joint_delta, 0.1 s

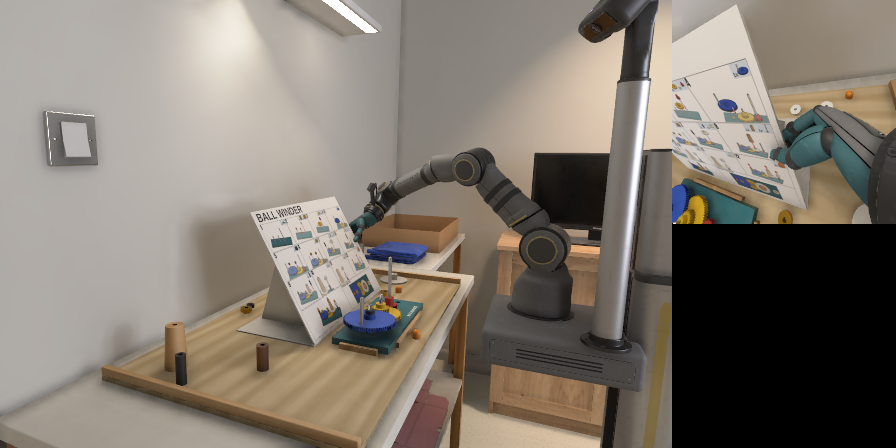R joints 9 38 -18 77 63 78 -10, 558 -4 152, -26 86 -44, 87 1 -50, 0, tips 13 32 104, 20 42 105, 7 42 104. Torso joints 439. Base. Camera 89 1149 391, 41 -90 -15, -91 -42 1

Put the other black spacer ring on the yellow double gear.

R530522497464498529495501t502525488i495485492m498494497 B500500500
